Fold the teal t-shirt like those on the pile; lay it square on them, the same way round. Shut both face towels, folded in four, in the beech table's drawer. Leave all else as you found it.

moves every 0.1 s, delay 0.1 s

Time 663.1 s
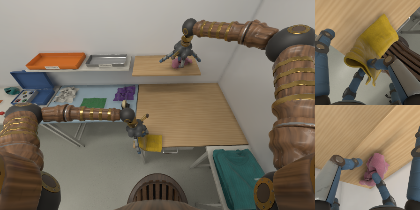C552 R543625451500594534498466594044t500468678i645500658m500531679r354500658e606543344 L471703337512599499599488500002t500511674i615500677m500489674r384500677e365601317 E500552

L521499498501501511500
L520500498501501509500
L520501497500501508500
L519502497500501508500
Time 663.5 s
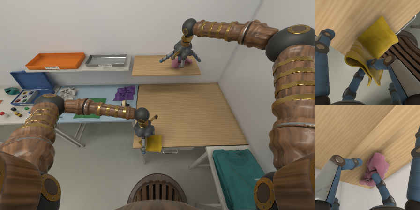C552 R543625451499594534498466594044t500468678i645500658m500531679r354500658e605543343 L479703336496600500600504499002t500511674i615500677m500489674r384500677e381603330 E500552

L518503498501501508500
L518503498501500507500
L517504498500500506500
L515505498500501505500
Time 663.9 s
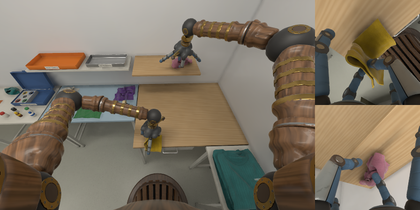C552 R543625451499594534498466594044t500468678i645500658m500531679r354500658e605543343 L487704336485599500599515498002t500511673i615500677m500489674r384500677e398605338 E500552

L514507498500500504500
L514509498500500504500e525510504
L513511498501500504500
L511512498501500503500
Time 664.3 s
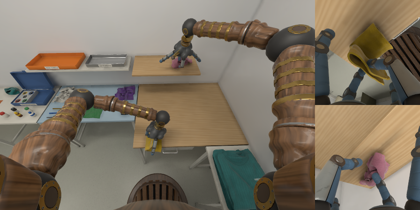C552 R543625451499594534498466594044t500468678i645500658m500531679r354500658e605543343 L493707335478597500597522498002t500511673i615500677m500489674r384500677e410608341 E500552

L510512498500500503500
L509511499500500503500
L508510499501500502500
L506510499501500501500m500528478
